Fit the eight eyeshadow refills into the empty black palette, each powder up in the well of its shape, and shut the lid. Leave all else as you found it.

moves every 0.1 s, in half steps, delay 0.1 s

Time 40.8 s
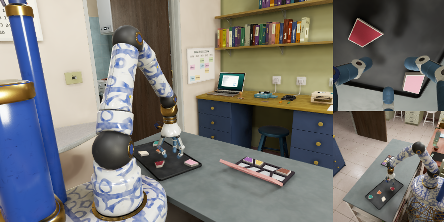C515 R497612484502600500595498531053t500465647i530517647m470517647e467490436

R442510503500472504500
R457512503501478503500
R472512500500484500500
R487506499
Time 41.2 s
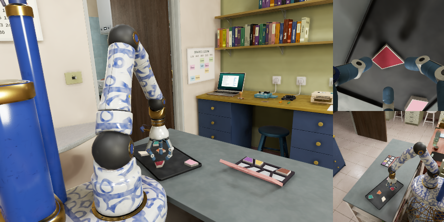C515 R484614485500600500586500551053t500465647i530517647m470517647e464489435

hold
R500500500
hold
R500502500t500503500i498498500m503499500
R502516501t500505500i496497500m505498500
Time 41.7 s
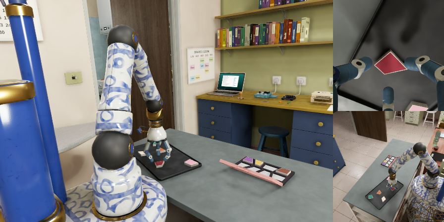C515 R482615485500600500584500554053t500465647i530517647m470517647e464490436

R503530499t500505500i496497500
R502530501t500505500i495498500m504497500
R500522500t500505500i495498500m504497500
R500512500t500505500i495498500m504497500
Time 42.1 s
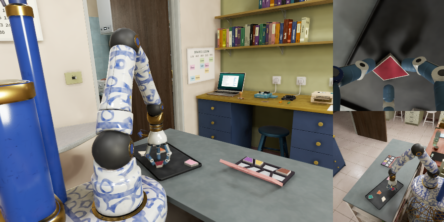C515 R482621485500600500584500554043t500471647i526515647m474515647e465492440

R501506498t500505500i496497500m505497500
Rt500505500i496497500m505498500
Rt500503499i497498499m503498499
R500502500t500503498i495497498m504497498
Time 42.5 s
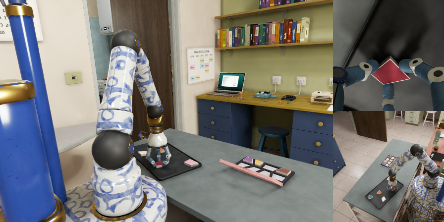C515 R482622485500600500584500554034t500475647i522513647m478513647e465493441

hold
hold
Ri496498498m504498498
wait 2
R503494499
R505486499
R517474498502504501500
R533464496500512500500
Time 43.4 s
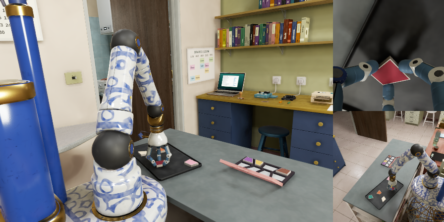C515 R483621485500600500584500554034t500475646i522513646m478513646e465492440

R561460491501522498500
R586462488501530498500
R600468487502534497500
R603476486502534497500
